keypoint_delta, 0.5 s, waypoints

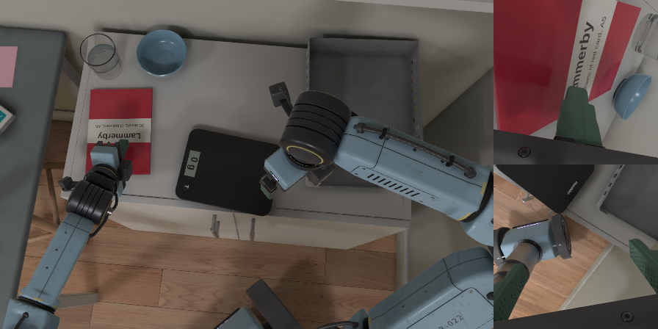R 80 753 177, 0 100 0, 78 0 63, 110. L -283 1048 300, 9 67 74, 2 -74 67, 0. Camera 1084, 0 97 24, 100 0 0

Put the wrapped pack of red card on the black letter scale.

R500500500 L486503509500496504504502497
